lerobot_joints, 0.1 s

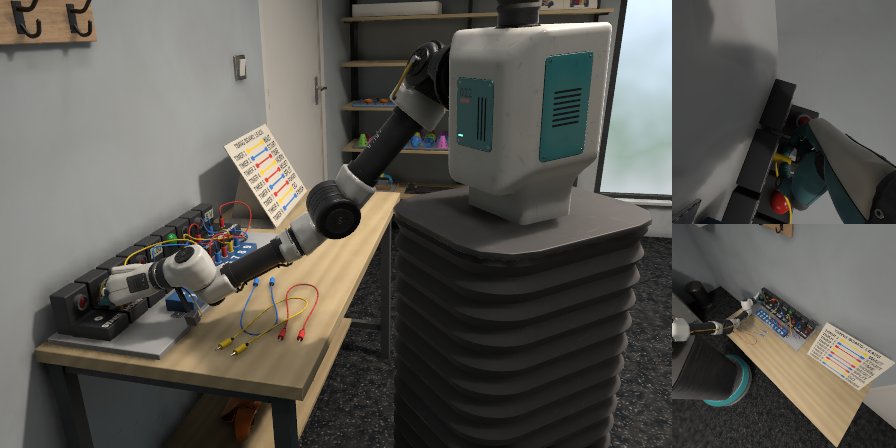R joints 32 16 35 -87 -20 37, 631 -482 779, 24 -88 -42, 97 25 4, 0, tips 16 36 105, 19 57 109, 6 45 63, -10 43 56, -22 42 51. Torso joints 336. Base. Camera 641 673 1307, -40 -85 -34, -90 43 -3
{"j1.pos": 31.7, "j2.pos": 16.3, "j3.pos": 35.3, "j4.pos": -86.7, "j5.pos": -20.5, "j6.pos": 37.0, "grip.pos": 0, "thumb_x.pos": 15.7, "thumb_y.pos": 36.1, "thumb_z.pos": 105.4, "index_x.pos": 18.5, "index_y.pos": 56.9, "index_z.pos": 108.8, "middle_x.pos": 6.5, "middle_y.pos": 44.8, "middle_z.pos": 62.8, "ring_x.pos": -9.8, "ring_y.pos": 43.0, "ring_z.pos": 55.7, "little_x.pos": -21.7, "little_y.pos": 41.5, "little_z.pos": 51.3, "t1.pos": 336.3, "forward.pos": 0.0, "left.pos": 0.0, "turn_left.pos": 0.0}

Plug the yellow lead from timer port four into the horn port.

{"j1.pos": 31.0, "j2.pos": 16.4, "j3.pos": 35.4, "j4.pos": -87.2, "j5.pos": -20.4, "j6.pos": 38.0, "grip.pos": 0, "thumb_x.pos": 20.6, "thumb_y.pos": 56.4, "thumb_z.pos": 91.9, "index_x.pos": 22.9, "index_y.pos": 35.2, "index_z.pos": 93.2, "middle_x.pos": 6.5, "middle_y.pos": 44.8, "middle_z.pos": 62.8, "ring_x.pos": -9.9, "ring_y.pos": 42.8, "ring_z.pos": 55.6, "little_x.pos": -21.2, "little_y.pos": 41.1, "little_z.pos": 51.7, "t1.pos": 335.8, "forward.pos": -0.1, "left.pos": 0.0, "turn_left.pos": 0.0}
